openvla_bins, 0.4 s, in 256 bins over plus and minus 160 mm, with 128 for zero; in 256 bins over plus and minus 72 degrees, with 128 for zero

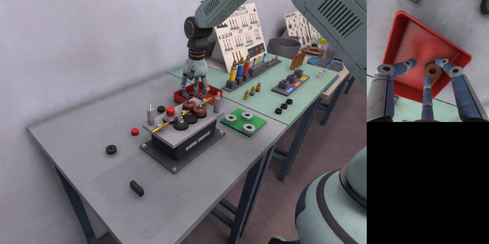R 42 -112 901, -3 81 59, -72 -43 54, 46, tips 0 -35 147, 25 13 154, -26 13 154. Base. Camera 467, 3 -81 -59

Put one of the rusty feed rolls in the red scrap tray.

128 128 128 128 128 128 105 128 128 128 145 136 129 111 135 129 128 128 128
